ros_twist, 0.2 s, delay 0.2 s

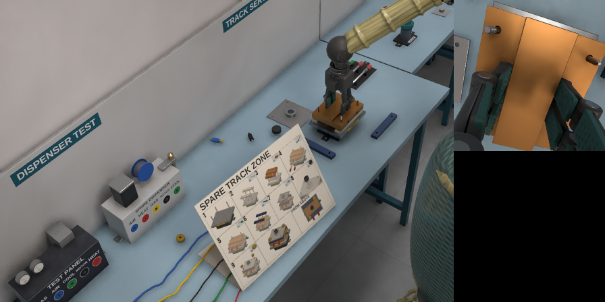R 701 -187 109, 0 0 -100, -98 -18 0, 48. Base. Camera -333 953 1440, 60 -38 -70, -62 -78 -11

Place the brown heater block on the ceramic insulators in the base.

twist: {linear: {x: -0.002, y: 0.003, z: -0.025}, angular: {x: 0.00, y: 0.00, z: 0.00}}
gripper: {position: 0.038}
cmd_vel: {linear: {x: 0.000, y: 0.000}, angular: {z: 0.00}}
